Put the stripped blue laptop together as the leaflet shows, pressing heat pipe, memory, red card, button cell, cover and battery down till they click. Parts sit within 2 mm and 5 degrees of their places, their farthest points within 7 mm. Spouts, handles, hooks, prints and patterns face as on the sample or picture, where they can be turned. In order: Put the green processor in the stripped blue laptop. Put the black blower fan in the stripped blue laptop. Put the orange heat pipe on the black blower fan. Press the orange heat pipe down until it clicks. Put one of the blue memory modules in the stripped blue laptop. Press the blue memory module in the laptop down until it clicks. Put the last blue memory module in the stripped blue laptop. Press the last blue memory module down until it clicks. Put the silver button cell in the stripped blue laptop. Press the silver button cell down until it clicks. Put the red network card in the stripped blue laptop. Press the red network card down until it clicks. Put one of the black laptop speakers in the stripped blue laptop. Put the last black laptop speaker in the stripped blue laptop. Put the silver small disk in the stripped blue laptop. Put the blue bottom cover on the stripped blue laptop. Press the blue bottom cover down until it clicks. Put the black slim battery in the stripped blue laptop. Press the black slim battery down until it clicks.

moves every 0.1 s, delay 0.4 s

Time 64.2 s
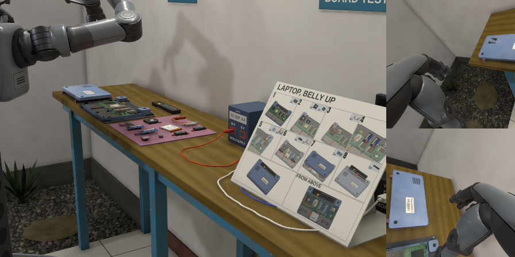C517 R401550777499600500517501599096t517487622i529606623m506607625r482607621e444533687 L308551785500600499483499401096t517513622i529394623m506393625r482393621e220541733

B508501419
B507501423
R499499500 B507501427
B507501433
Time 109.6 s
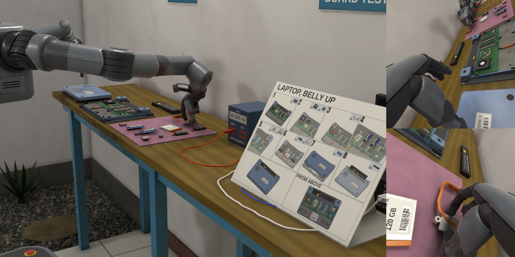C517 R497619693502600502476499597013t517525608i526566609m506544567r487540559e444554606 L385595812524597488413526543096t517513622i529394623m506393625r482393621e283564780

R470488525500499500500m500501498r500501499
R465494529
R462498532500499500500
R461500533500499501500e503499511
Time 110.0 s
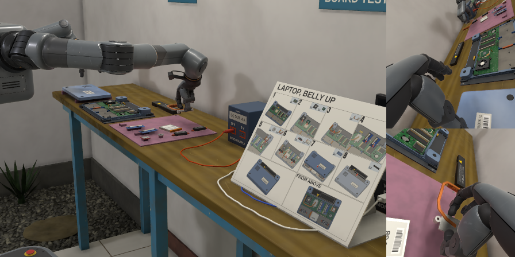C517 R491610698502600501475500597013t517525608i526566609m506544565r487541558e444549606 L385595812524597488413526543096t517513622i529394623m506393625r482393621e283565780

R460500533500498501500
R461500533
R460500534500499500500
R461500533500499500500
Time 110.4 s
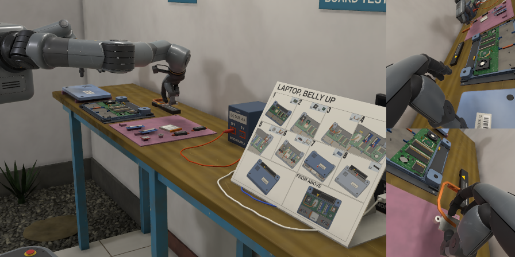C517 R474608713501600500474500597014t517525608i526566609m506545563r487542557e446549609 L385595812524597488413526543096t517513622i529394623m506393625r482393621e283565780

R461500533
R461501533500499500500e502502528
R461500533500498500500
R461499533
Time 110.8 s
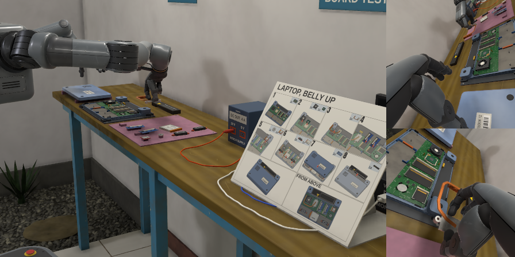C517 R456607728501600500472500596014t517525608i526566609m506545563r487542557e447551618 L385595812524597489413526543096t517513622i529394623m506393625r482393621e283565780

R460500533500499501500
R462501532
R464503531500499500500
R467506528
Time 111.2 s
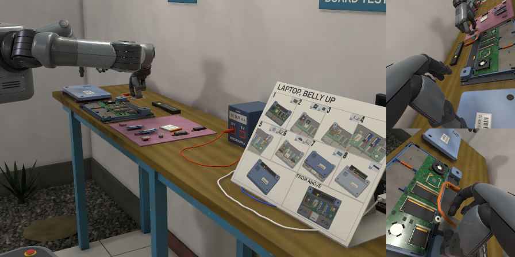C517 R439608743501600499470501595014t517525608i526566609m506545563r487542557e448553631 L385595812524597489413526543096t517513622i529394623m506393625r482393621e283565780

R470511524501499500500e492506527
R478515518
R489517510
R496514503
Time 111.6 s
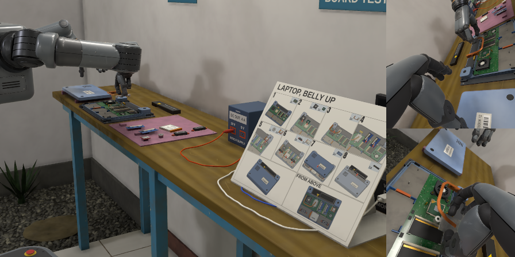C517 R423609757500600498468502595014t517525608i526566609m506545563r487542557e445556646 L385595812524597489413526543096t517513622i529394623m506393625r482393621e283565780

R499507500
R500501499
hold
hold
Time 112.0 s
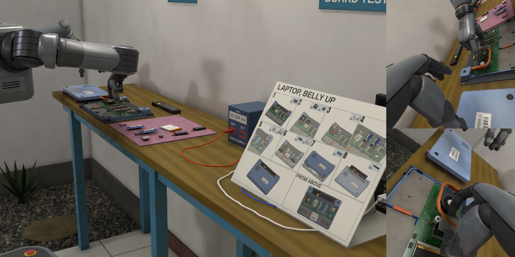C517 R417616762500600499468501595014t517525608i526566609m506545563r487542557e443559652 L385595812524596488413526543096t517513622i529394623m506393625r482393621e283565780

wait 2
R500500499500500501500
hold
R500500499500501501500
hold
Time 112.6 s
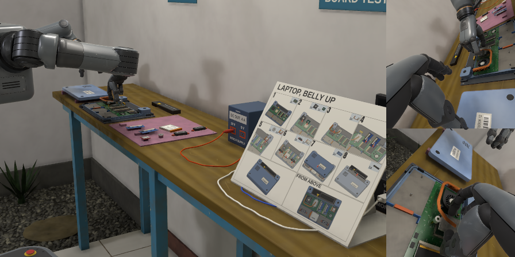C517 R417616762500600499468501595014t517525608i526566609m506545563r487542557e443559652 L385595812524596488413526543096t517513622i529394623m506393625r482393621e283565780

hold
R499502500
R499505500501500500500
R499507500
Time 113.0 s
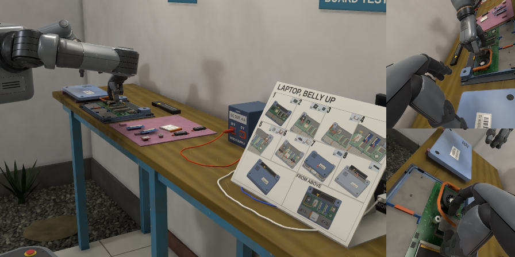C517 R417616762499600499469500595014t517525608i526566609m506545563r487542557e443560651 L385595812524596488413526543096t517513622i529394623m506393625r482393621e283565780

R500507500
R500504500
hold
hold
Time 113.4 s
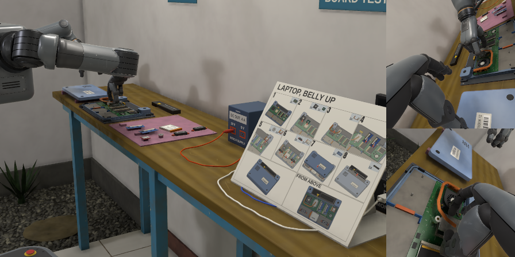C517 R417618762499600500469500595014t517525608i526566609m506545563r487542557e443561651 L385595812524596488413526543096t517513622i529394623m506393625r482393621e283565780

Rt501504499i500495498
Rt500499500i500499500
Ri500501500
Rt500498500i500502500
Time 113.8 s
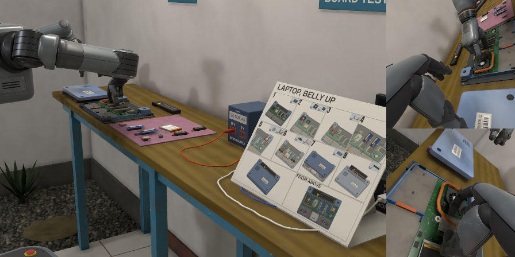C517 R417619762499600500469500595014t517525608i526566609m506545563r487542557e443561651 L385595812524596488413526543096t517513622i529394623m506393625r482393621e283565780

Rt500497500i500503500
Rt500497500i500505500m500499504r500499503
Rm500500506r500499505
Rm500500506r500499505
Rm500500506r500499506
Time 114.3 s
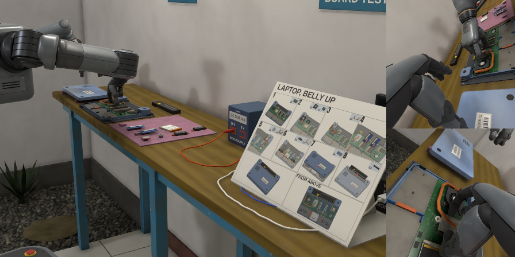C517 R416619762499600500469500595016t517523608i526567609m506545563r487542557e443561651 L385595812524596488413526543096t517513622i529394623m506393625r482393621e283565780

Rt500501500m500500505r500499505
Rm500499505
Rr500500502
Rm500500502
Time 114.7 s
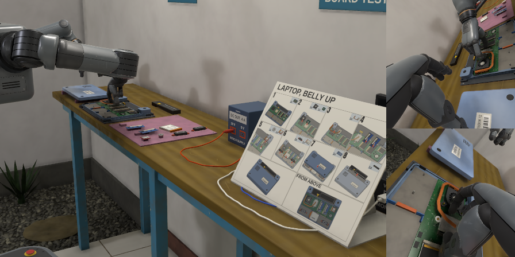C517 R417619762499600500469499595020t517521608i526571609m506544569r487541562e443561651 L385595812524596488413526543096t517513622i529394623m506393625r482393621e283565780

R500496500t500494499i500505499
R500488500t500489505i501511505
R500481501t500485511i501515512
R499479503501500500500t500485515i501512515
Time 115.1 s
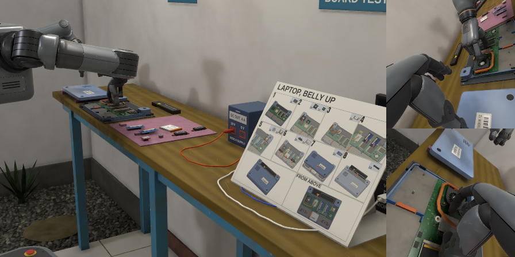C517 R417619762499600500469499595019t517522608i526571609m506544574r487540566e443561651 L385595812524596488413526543096t517513622i529394623m506393625r482393621e283565780

R498482509503500501500t500490511
R497489516506500502500i500503504
R496496521507500503500
R496499522508500503500
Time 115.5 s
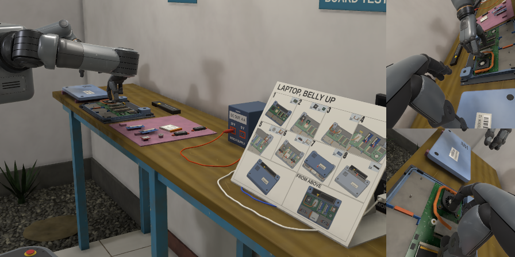C517 R417615762499600500469499595034t517512613i527581615m506544575r487540566e443559651 L385595812524596488413526543096t517513622i529394623m506393625r482393621e283565780

R496502519507500502500
R497507513505500502500
R498510507503499501500
R500510503e498503501
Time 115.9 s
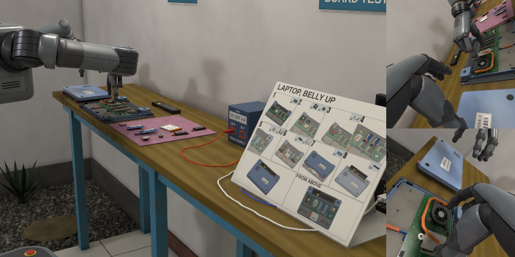C517 R415609770496599509469490594047t517503624i527589625m506544575r487540566e442561655 L385595812524596488413526543096t517513622i529394623m506393625r482393621e283565780

R500509501501500500500e499501500
R500509500
R500513499
R501517499
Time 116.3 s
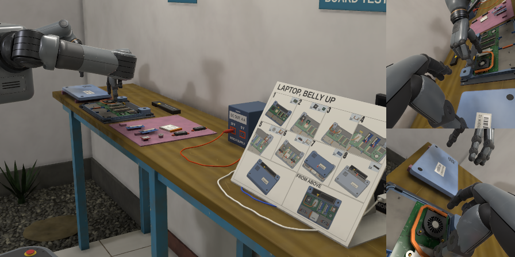C517 R414612775494599515468484593048t517503624i527589625m506544575r487540566e440563657 L385595812524596488413526543096t517513622i529394623m506393625r482393621e283565780

R502520499
R502523499t501502500
R502524499
hold
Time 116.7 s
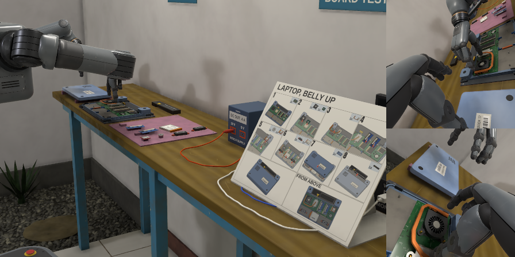C517 R414613776494599516468483593049t516502624i527589625m506544575r487540566e440563658 L384594812524596489413526543096t517513622i529394623m506393625r482393621e283564780

Rt501503501
hold
hold
R502513498t501505497i500495492
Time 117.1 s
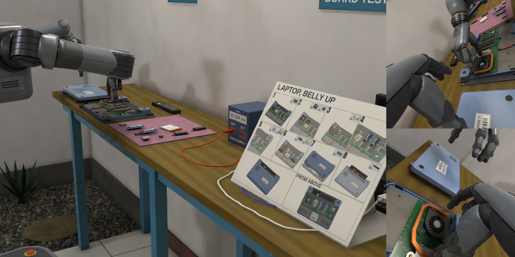C517 R414614776495599514468485594049t516501623i527589625m506544575r487540566e439563659 L384594812524596489414526543096t517513622i529394623m506393625r482393621e283564779

R502503498t501511490i500489485
R503488496t501513485i499489485
R505473489503501501500t500511487i499490491
R509473473501501500500t500509493i500497497
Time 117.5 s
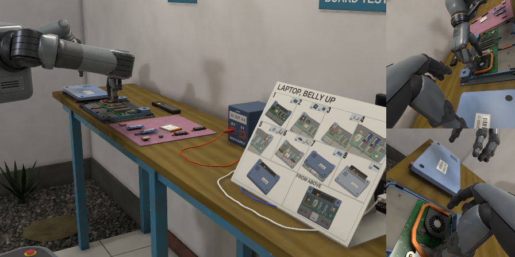C517 R414614776495599513468486594048t516502623i527589625m506544575r487540566e439563659 L384594812524596489414526543096t517513622i529394623m506393625r482393621e283564779

R513484460499501500500t500503498i500496500
R518493453498502500500t500505500i500497500e514489456
R520498450497502499500t500501499i500497499
R519500449497502499500t500501500i500498500
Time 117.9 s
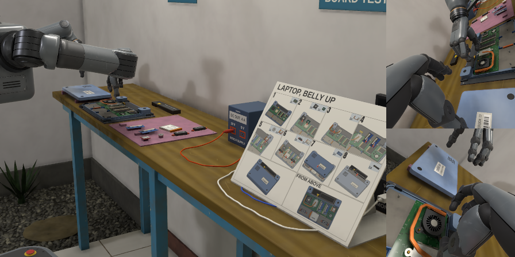C517 R415609774494599515469484594029t517515610i527576609m506544575r487540566e441561655 L385595813523596488413526543096t517513622i529394623m506393625r482393621e283564780

R518500448497502499500i500498500
R519500447497502500500t500503499i499496499m500500498r500500499
R519501448496502500500t500500499i500499500m500499500r500500501
R519501448496502499500t500501500i500501500m500500501
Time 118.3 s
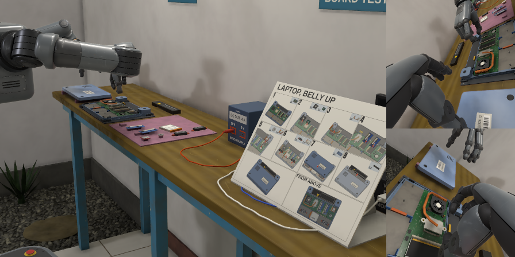C517 R422604754496599513471486595022t517520608i526572609m506544575r487540566e447557636 L385595812524596488413526543096t517513622i529394623m506393625r482393621e283564780

R519501448497501499500m500500501r500500501e489476454
R519500448497501500500
R519500448496502500500
R519500448496502499500
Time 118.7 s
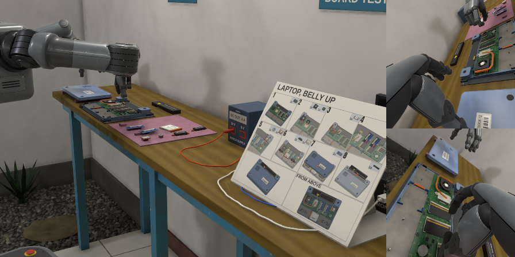C517 R431604728497600509475491596019t517521607i526569608m506544574r487540566e445550609 L385595812524596488413526543096t517513622i529394623m506393625r482393621e283564780

R519501449497502500500
R518504451497502500500
R517507455497502500500
R514514463497501500500
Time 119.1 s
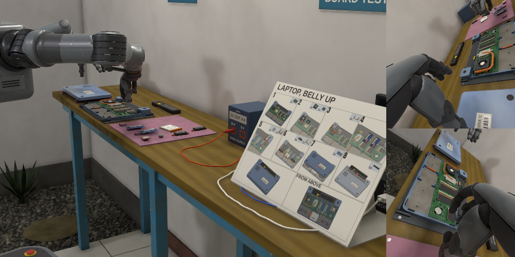C517 R438604708499600506477494597019t517521608i526571609m506544575r487540567e440541594 L385595812524596488413526543096t517513622i529394623m506393625r482393621e283564779

R511521471
R507523483498500500500
R503521493
R501513498
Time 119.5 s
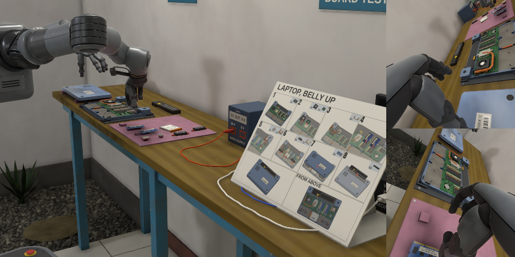C517 R447607685500600502480498598020t517521608i526571609m506544575r487540567e427528580 L385595812524596488413526543096t517513622i529394623m506393625r482393621e283564779

hold
hold
hold
R499506503
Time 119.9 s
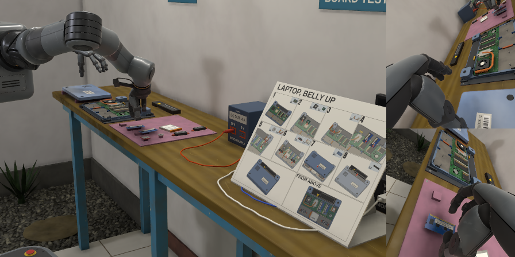C517 R449615678499600500481500598020t517521608i526571609m506544575r487540567e427529580 L385595812524596488413526543096t517513622i529394623m506393625r482393621e283564779

R499512505501501499500
R500513504
R500511502
R500506501
